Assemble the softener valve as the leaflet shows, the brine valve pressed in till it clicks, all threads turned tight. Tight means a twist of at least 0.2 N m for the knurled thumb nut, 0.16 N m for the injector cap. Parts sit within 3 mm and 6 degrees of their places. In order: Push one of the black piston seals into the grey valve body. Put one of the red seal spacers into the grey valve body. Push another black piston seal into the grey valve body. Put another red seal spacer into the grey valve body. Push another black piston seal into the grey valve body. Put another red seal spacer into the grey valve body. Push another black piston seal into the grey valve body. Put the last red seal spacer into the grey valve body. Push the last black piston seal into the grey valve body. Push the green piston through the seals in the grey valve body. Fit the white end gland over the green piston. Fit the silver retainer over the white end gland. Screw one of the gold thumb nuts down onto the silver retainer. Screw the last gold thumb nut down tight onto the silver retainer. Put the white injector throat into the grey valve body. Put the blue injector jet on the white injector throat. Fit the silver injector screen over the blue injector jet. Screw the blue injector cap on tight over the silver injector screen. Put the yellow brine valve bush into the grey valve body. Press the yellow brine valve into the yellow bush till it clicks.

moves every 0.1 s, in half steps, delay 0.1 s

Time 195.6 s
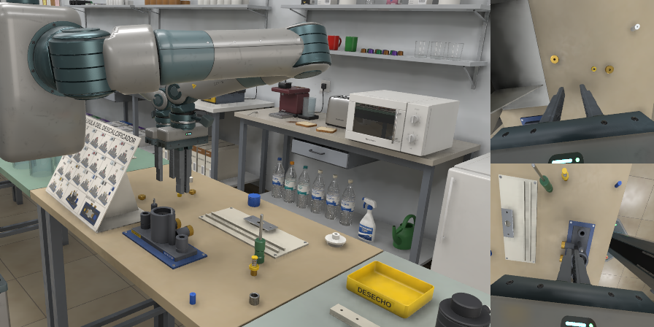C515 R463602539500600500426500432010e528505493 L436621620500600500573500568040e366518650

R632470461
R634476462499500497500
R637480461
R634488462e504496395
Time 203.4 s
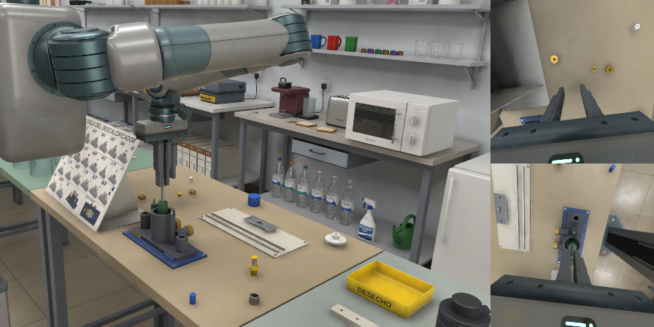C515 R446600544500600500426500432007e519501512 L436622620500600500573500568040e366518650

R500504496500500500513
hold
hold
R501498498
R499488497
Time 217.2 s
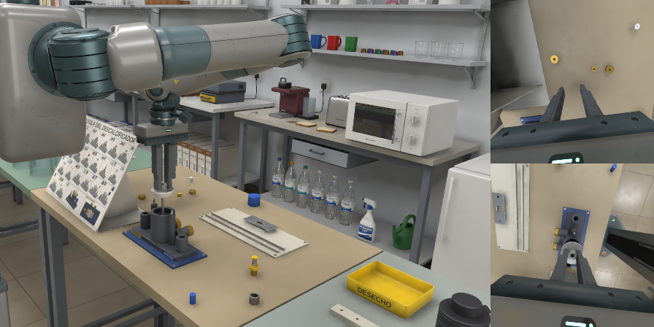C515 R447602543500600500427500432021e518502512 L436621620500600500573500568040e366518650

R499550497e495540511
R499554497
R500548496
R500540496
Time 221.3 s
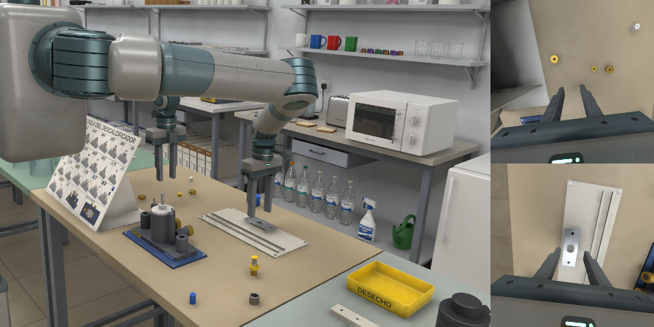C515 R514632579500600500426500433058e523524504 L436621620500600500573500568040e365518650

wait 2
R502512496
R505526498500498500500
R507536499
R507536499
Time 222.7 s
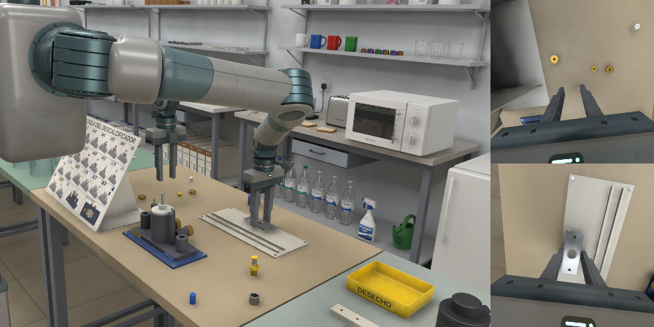C515 R515641579500600499426500432042e522530506 L436621620500600500573500568040e365518650

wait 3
R497476497
R492452494
R473426486e513446486
R451416472e515434480
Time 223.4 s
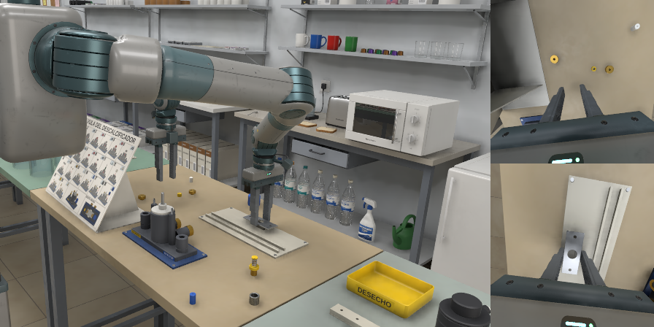C515 R515638579500600500426500432042e522528505 L436622620500600500573500568040e365518650

R426416459
R408420450
R399426446 L499498497
R396430444
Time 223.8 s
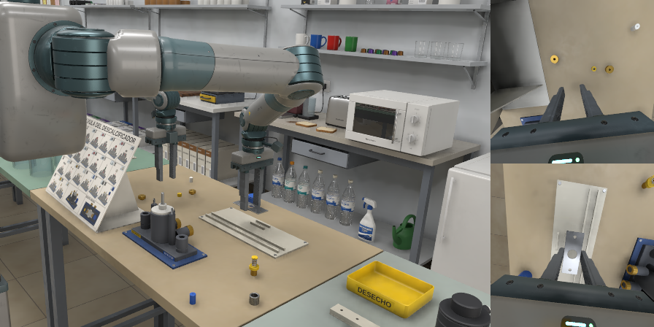C515 R505624574500600500426500432042e525516501 L436621620500600500573500568040e366518650

R394434443
R392438442e499454497
R390442442e492456508
R389444439e490460513
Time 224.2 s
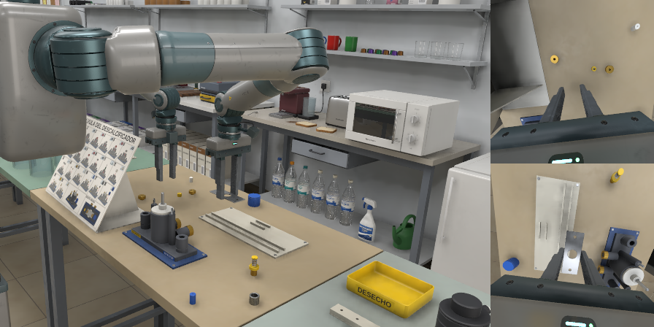C515 R487613564500600500426500432042e526508499 L436621620500600500573500568040e366518650

R389448439e488466519
R386450440e484470528
R385456439e480474535
R386460440e475480544
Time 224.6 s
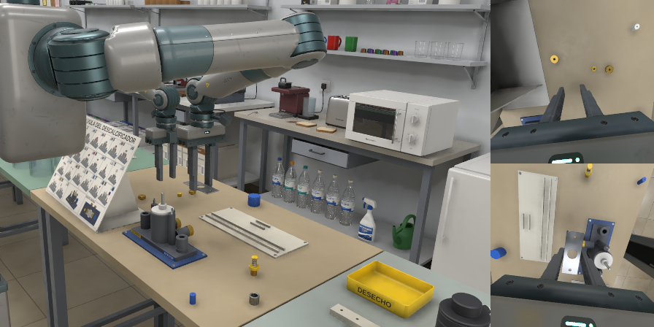C515 R469604555500600500426500432042e524501501 L436621620500600500573500568040e365518650

R399474446e473490547
R414494452e476504546
R440520468
R464544478
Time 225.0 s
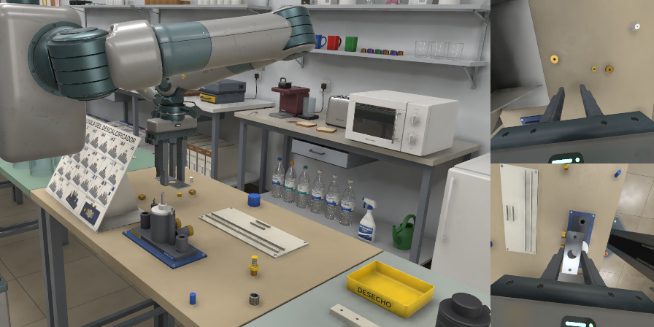C515 R451599546500600500426500432042e519498510 L436621620500600500573500568040e366518650

R487554490
R496552494
R500534496
hold
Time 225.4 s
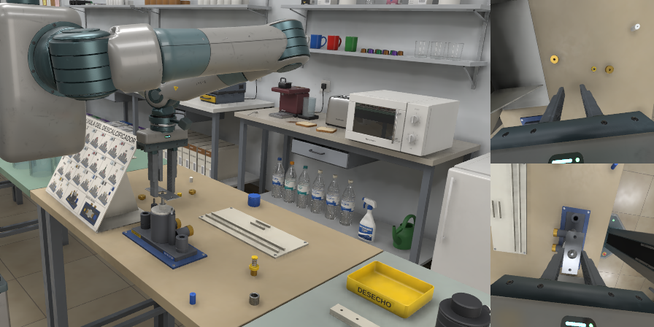C515 R447607543500600499426499432042e518506514 L436621620500600500573500568040e366518650

hold
hold
hold
R501510498
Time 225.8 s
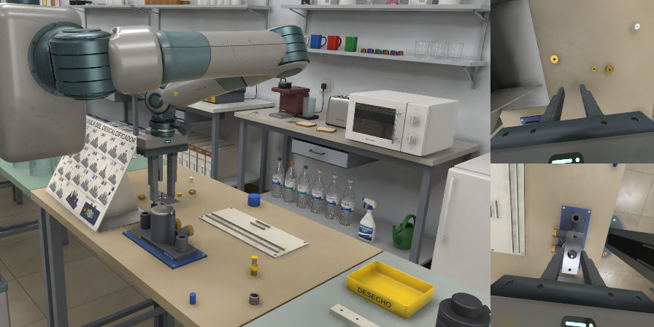C515 R446609543500600499426499432042e518508514 L436621620500600500573500568040e366518650

R501522498
R501530498503500499500
R499526497
Re499508502
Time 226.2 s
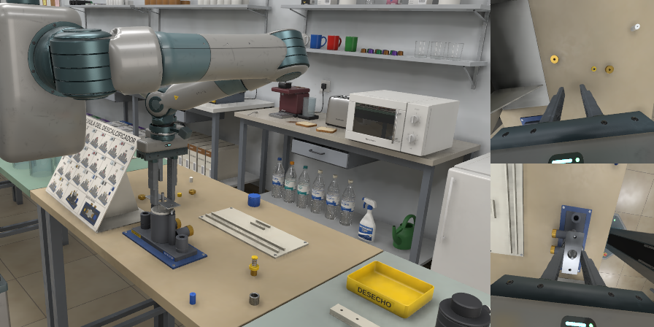C515 R447612543500600499426499432042e518510514 L436621620500600500573500568040e366518650

R499506497
hold
hold
R499498497
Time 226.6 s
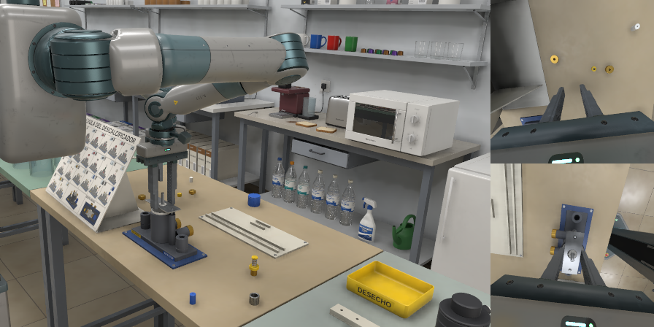C515 R447615543500600500426500432042e518512515 L436621620500600500573500568040e366518650

hold
Le514486497
Le523468497
Le534452493
Le532450492
hold
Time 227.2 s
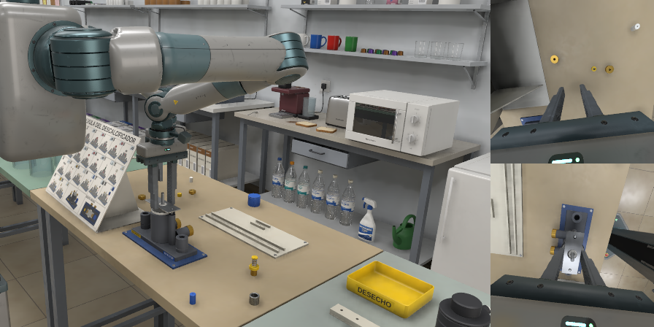C515 R447614543500600500426500432042e518511515 L436621620500600500573500568040e368514650

hold
hold
hold
hold
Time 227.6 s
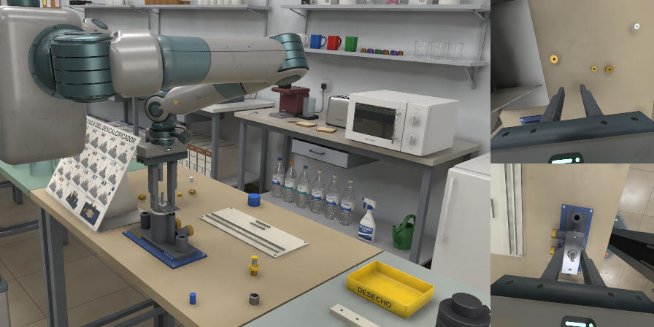C515 R447615543500600500426500432042e518512515 L437621620500600500573500568040e370509649

R499506497
R499512497500500500512
R499512497
hold
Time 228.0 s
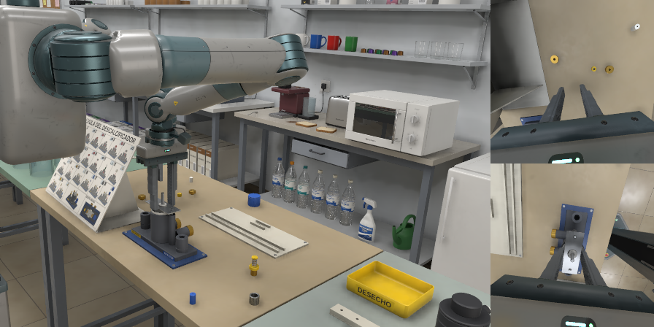C515 R447615543500600500426500432054e518513515 L436621620500600500573500568040e370509649

hold
R499496497 L498498499500498500500
R499474497 L492498508500484500500
R502450496 L487498520500466500500
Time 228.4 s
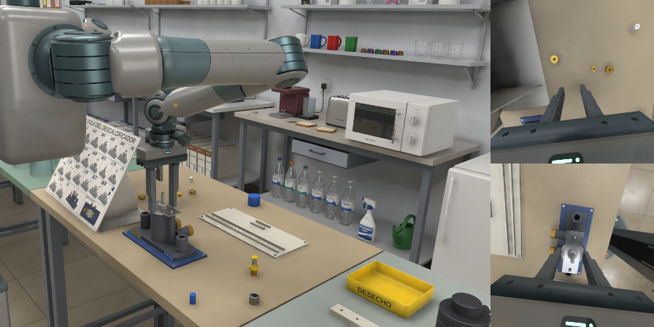C515 R446616543500600500426500432054e517513515 L436621620500600500573500568040e370509649

R502424496 L477498534500442500500
R507410494e506422476 L467498540500424500500
R524416484e517424455 L461500540500412500500
R549434473e531436428 L455502533502406501500
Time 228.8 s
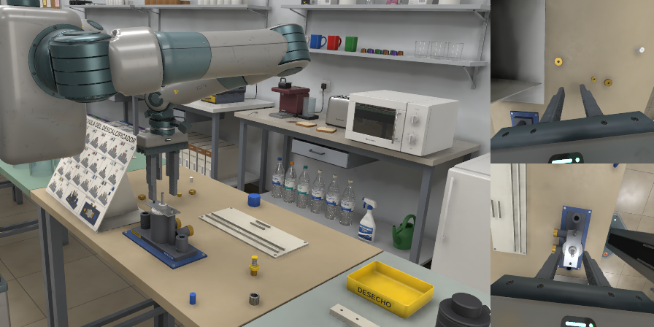C515 R447606543500600500426500432054e518505513 L433621625500600500551500586040e365510650

R580460456e549460392 L453504523502404501500
R604478445499500502517e557476363 L450506511502404501500
R618490438e555488347 L448508499500404500500
R624496436e546496343 L444514489500406500500
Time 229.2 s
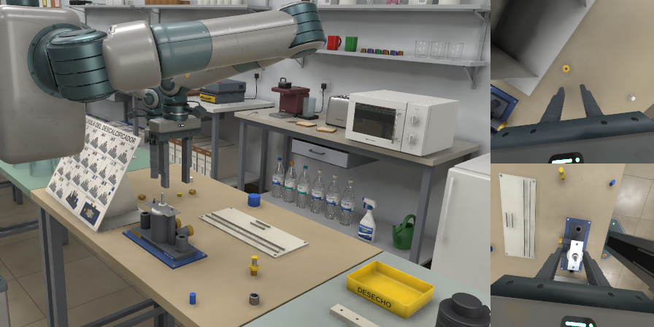C515 R458597538500600500426500432055e525496497 L425622630500600500498500600040e355512652

R623500438e537500344 L444524483500414500500e452538501
R623506438e526506348 L450536480502426501500e460550498
R623510438e517510355 L465544485502450501500
R623514438e509514364 L481544489500470500500
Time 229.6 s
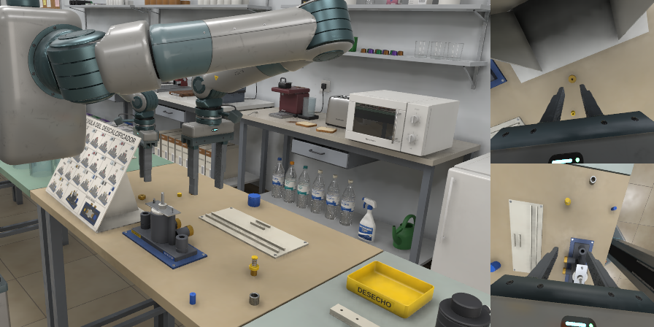C515 R479597527499600500426500432071e532495470 L416626628500600500449500586040e346517652

R623518438e502518374 L492532494
R621522437e497536375
R620526439e494548384
R618530438
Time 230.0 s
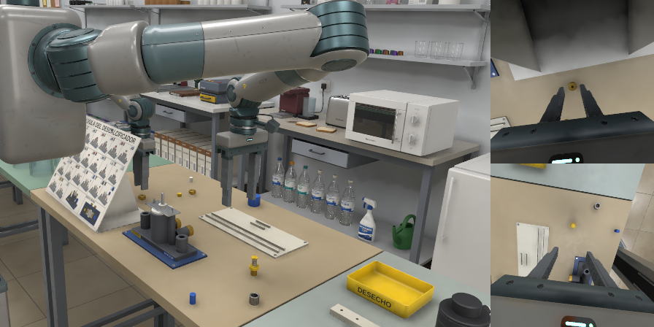C515 R501600517499600500426499432071e533498446 L414632627500600500438500578040e345521652

R616532439
R610534443
R592530453
R570522465
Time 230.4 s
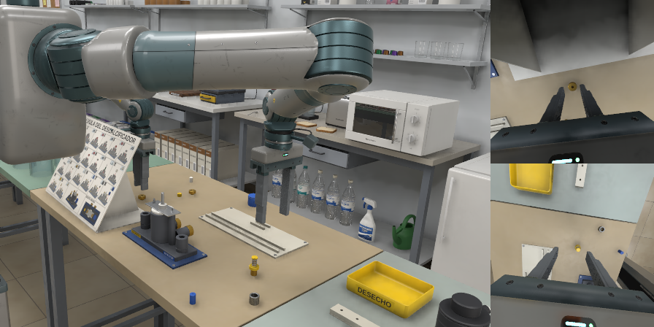C515 R521606507499600500426499432071e531506429 L414632627500600500438500578040e345522652

R539512480
hold
hold
hold
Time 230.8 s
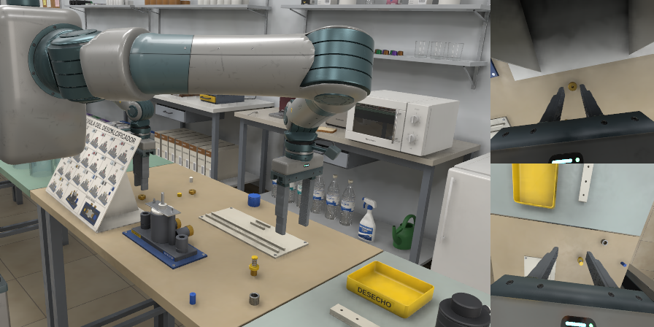C515 R530609502499600500426500432071e530508424 L414632627500600500438500578040e345522652

hold
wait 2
R496498500
hold
hold
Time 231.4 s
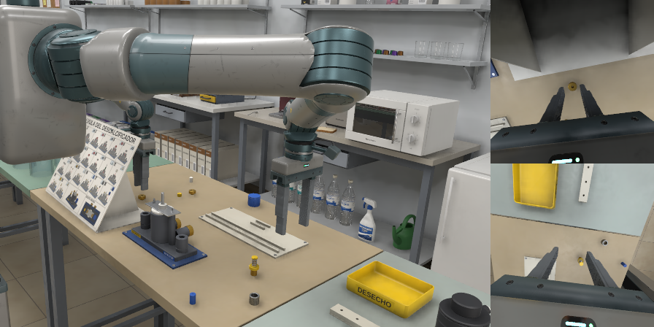C515 R530609502500600500426500432071e530508424 L414632627500600500438500578040e345522652

hold
hold
L500514500
L502530501
L502544501
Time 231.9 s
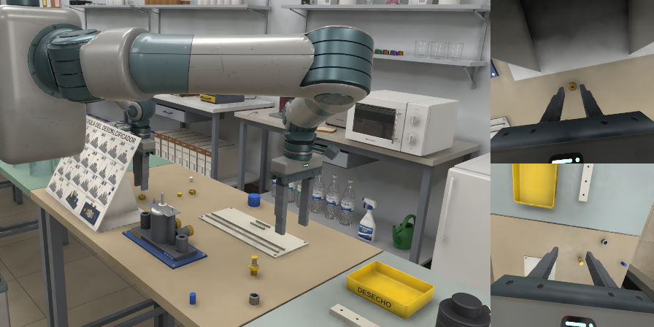C515 R530609503500600500426500432071e530508424 L414633627500600500438500578040e345522652

L502546501
L497538501
L497526501
R498496499 L498514499
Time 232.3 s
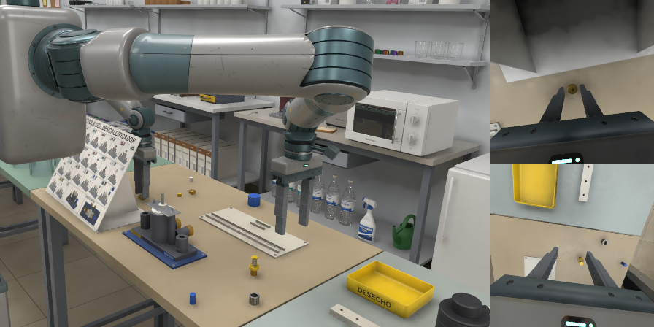C515 R530609503500600500426500432071e530508424 L414641627500600500438500578040e347526651

hold
hold
L498498499500500500479
hold
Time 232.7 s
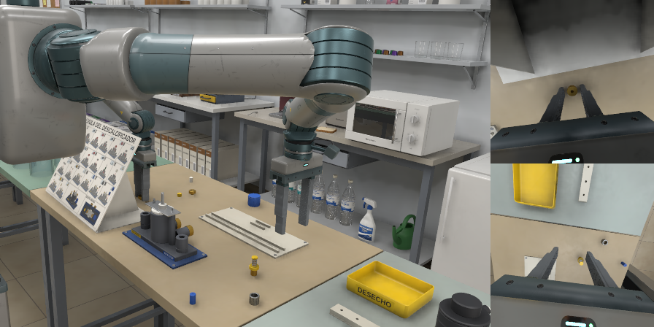C515 R530609503500600500426500432071e530508424 L414642627500600500438500578040e348528651

hold
hold
L499498497500500500494
hold
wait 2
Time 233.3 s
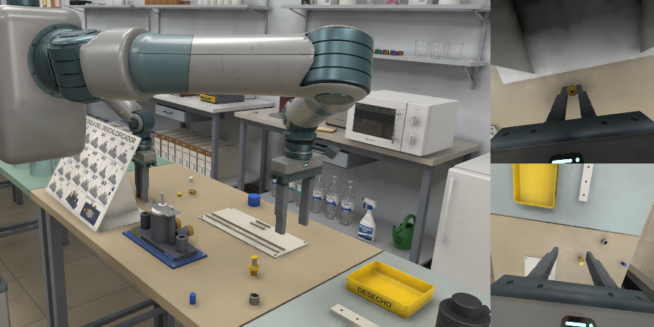C515 R530609503500600500426500432071e530508424 L414642627500600500438500578024e348528651

L499476497
L504450495
L521422483500496500500e512462503
L540410467502490501500e533454504
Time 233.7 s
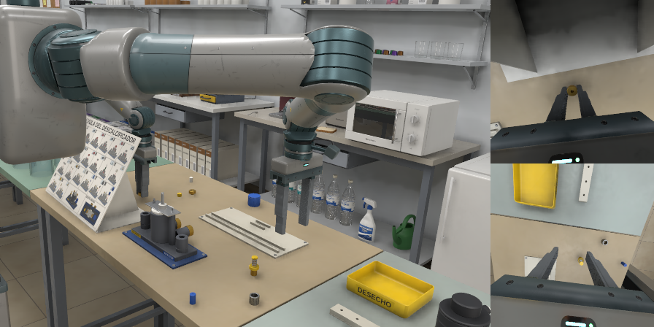C515 R530609503500600500426500432071e530508424 L415638627500600500438500578024e347526652

L559406449502486501500e558454501
Re502504505 L569408436500484500500e577458498
L571412426500482500500
R498500499 L569414421500480500500
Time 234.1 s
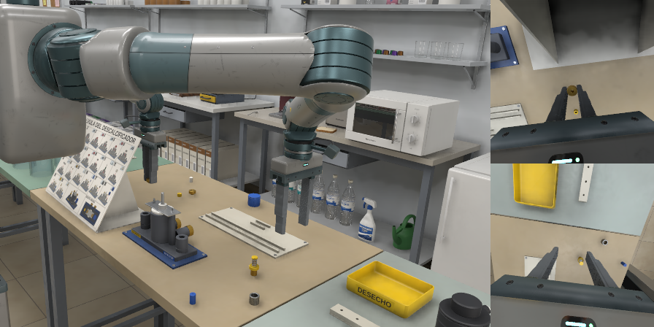C515 R530609503500600500426500432071e530508424 L425622619500600500432500573024e354518652

L564412417500480500500
L558414412500478500500e591458481
L552420405498478499500e588458479
L545430395498476499500e595462471
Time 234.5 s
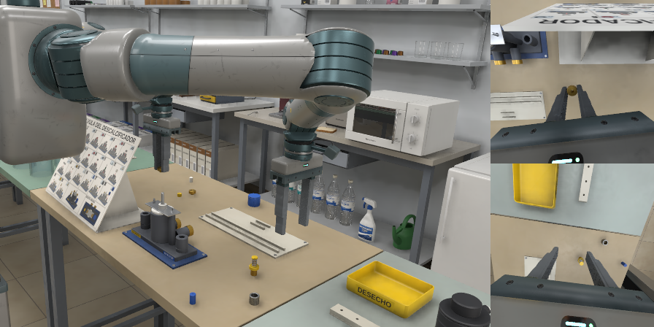C515 R530609503500600500426500432071e530509424 L436608604500600501423499564024e369512650

L538450386498476499500
L530470376500474500500
L518488368500474500500
L504494365500474500500e609510449
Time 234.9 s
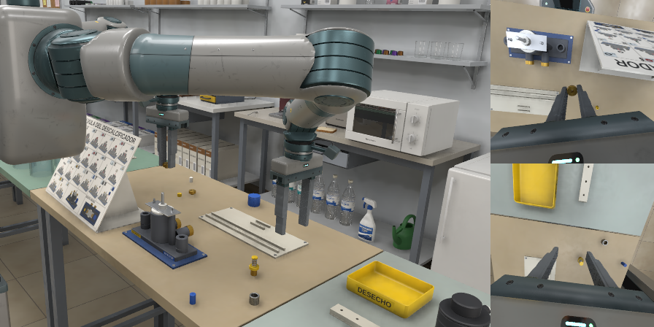C515 R530609503500600500426500432071e530508424 L443600585500600501415500552024e385507645

L491500365498474499500e601510448
L481504368498474499500e599514442
L476514383498478499500
L474526404497482501500
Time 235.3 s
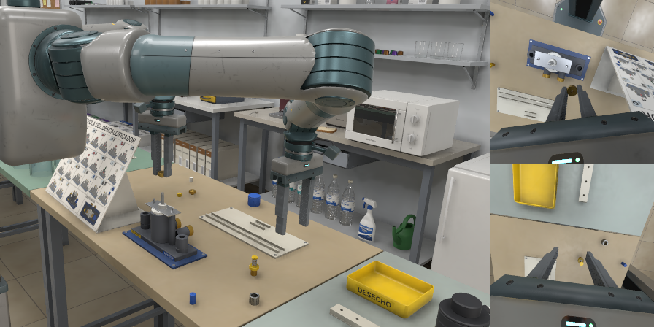C515 R530609503500600500426500432071e530509424 L442600562500600501408500539024e404508636

L480540439
L486546466499494502500
L492534488500498500500
hold
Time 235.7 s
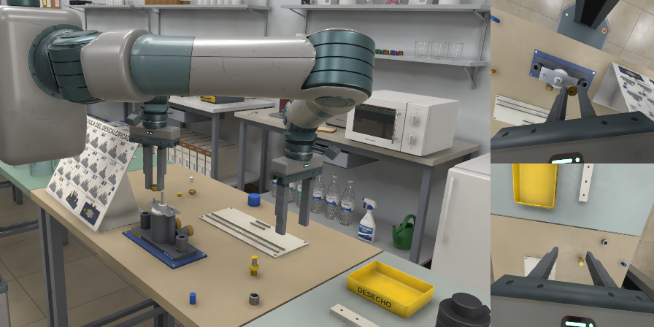C515 R530609503500600500426500432071e530509424 L440607551499600500405499533024e414515629

hold
hold
hold
hold
